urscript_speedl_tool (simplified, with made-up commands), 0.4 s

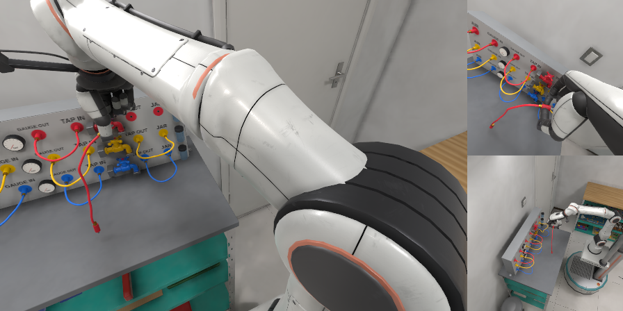R -309 297 454, -8 100 -4, -44 0 90, 0, tips 25 52 154, 26 81 156, 9 64 89, -15 61 80, -31 59 73. Base. Head -23 38. Camera 594, 0 62 78, 100 0 0

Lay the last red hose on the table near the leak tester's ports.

speedl(in_tool([-0.113, -0.007, 0.142, 0.00, 0.18, -0.03]), a=5)
rq_move(254)
set_thumb([0.001, -0.001, 0.003])
set_index([0.000, -0.002, -0.001])
set_middle([0.000, 0.000, 0.000])
set_ring([0.000, 0.000, 0.000])
set_little([0.000, 0.000, 0.000])
set_base([0.000, 0.000, 0.000])
set_head([0.00, 0.00])
